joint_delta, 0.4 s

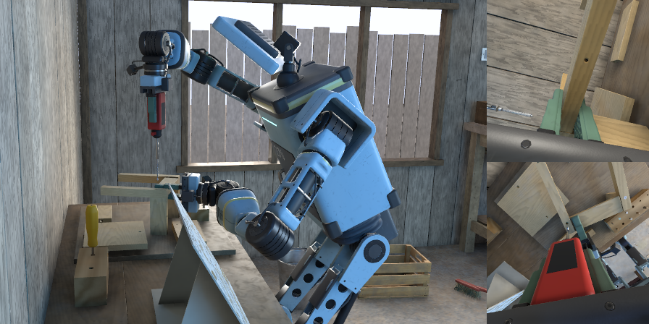R joints 143 -3 -92 57 -64 103 -89, 509 47 1170, -2 0 -100, -48 -88 1, 42. L joints 63 28 -78 122 -44 -67 -8, 501 17 943, 95 -31 2, 1 -2 -100, 15. Torso joints 417. Base. Camera 632 1763 1405, -21 -95 -21, -98 21 2

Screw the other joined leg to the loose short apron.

R503499502498501503500488 L498502503508506497496492 T499 B500500500
